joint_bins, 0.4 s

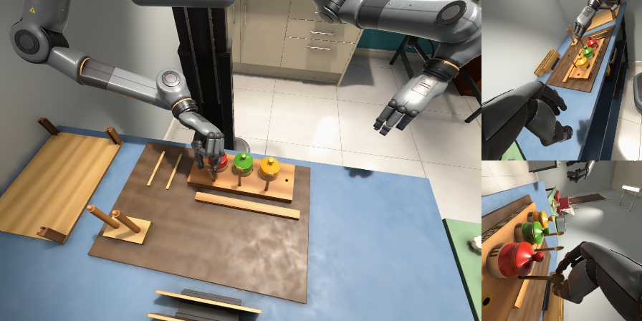R joints 34 35 -85 105 -36 -46 43, 471 83 133, 73 -3 -68, 27 93 25, 7, tips 16 29 123, 25 63 125, 6 44 69, -13 41 61. L joints -19 44 38 102 82 -91 -61, 355 550 189, 0 1 -100, -72 70 1, 32, tips 17 -23 123, 26 -71 124, 6 -71 124, -13 -40 66. Torso joints 814. Base. Camera 785 184 631, -55 -2 -83, -4 100 0

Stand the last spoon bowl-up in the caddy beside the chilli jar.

134 121 120 129 131 111 115 0 128 128 128 128 128 128 128 128 128 128 128 128 128 128 128 128 128 128 128 84 128 128 128 128 128 128 128 128 128 128 128 128 129 128 128 128
